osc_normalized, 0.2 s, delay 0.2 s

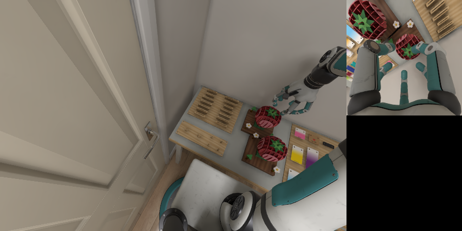R 578 -52 267, 0 0 -100, 100 -6 0, 66, tips 0 -45 147, 37 -12 147, 23 31 146, -23 31 146, -38 -12 146. Base. Camera 0 219 831, 44 24 -87, 48 -88 0

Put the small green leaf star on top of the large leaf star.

[0.004, 0.000, -0.002, 0.000, 0.000, 0.000, 0.19, 0.000, 0.017, -0.001, 0.000, 0.000, 0.000, 0.000, 0.000, 0.000, 0.000, 0.000, 0.000, 0.000, 0.000, 0.000, 0.000, 0.000, 0.000]
